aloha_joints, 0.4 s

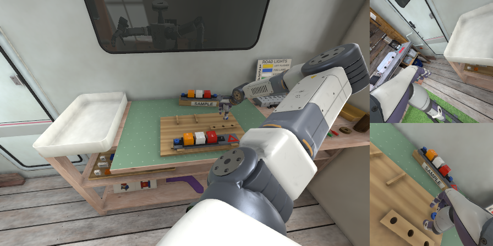R joints 43 119 -85 89 103 -19 19, 259 -772 65, 0 0 -100, 71 -70 0, 23, tips 15 20 124, 15 73 125, 6 44 74, -10 40 66, -21 39 60. L joints 89 14 -68 86 53 -97 62, 625 2 258, 0 0 -100, -100 0 0, 96, tips 15 12 123, 21 -106 124, 4 -106 125, -13 -107 122, -28 -104 102. Torso joints 649. Base. Head -59 39. Camera 95 -73 552, 40 -67 -63, -86 -52 0
[1.559, 0.249, -1.178, 1.495, 0.919, -1.689, 1.078, 1.00, 0.015, 0.012, 0.123, 0.021, -0.106, 0.124, 0.004, -0.106, 0.125, -0.013, -0.107, 0.122, -0.028, -0.104, 0.102, 0.759, 2.069, -1.487, 1.546, 1.789, -0.334, 0.327, 0.24, 0.015, 0.020, 0.124, 0.015, 0.073, 0.125, 0.006, 0.044, 0.074, -0.010, 0.040, 0.066, -0.021, 0.039, 0.060, 0.649, 0.000, 0.000, 0.000, -1.026, 0.675]

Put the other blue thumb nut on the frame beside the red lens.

[1.559, 0.249, -1.178, 1.496, 0.919, -1.690, 1.078, 1.00, 0.015, 0.012, 0.123, 0.021, -0.106, 0.124, 0.004, -0.106, 0.125, -0.013, -0.107, 0.122, -0.028, -0.104, 0.102, 0.961, 2.014, -1.614, 1.372, 1.981, -0.412, 0.005, 0.24, 0.015, 0.021, 0.125, 0.015, 0.073, 0.125, 0.006, 0.044, 0.074, -0.010, 0.040, 0.066, -0.021, 0.040, 0.060, 0.649, 0.000, 0.000, 0.000, -1.026, 0.676]
